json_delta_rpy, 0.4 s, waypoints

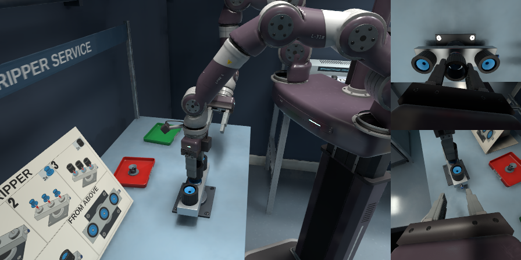R 349 -186 170, 47 58 -67, 78 -63 0, 47. L 474 -31 131, 0 0 -100, -65 -76 0, 48. Base. Camera 683 602 638, -27 -83 -49, -95 31 0

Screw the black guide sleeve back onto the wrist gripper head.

{"right": {"position": {"x": -0.4, "y": 0.0, "z": 0.5}, "rotation": {"roll": -0.1, "pitch": 0.1, "yaw": 0.1}}, "left": {"position": {"x": -0.3, "y": 0.2, "z": -9.5}, "rotation": {"roll": -0.2, "pitch": -0.3, "yaw": 0.0}, "grip": 0.40}}
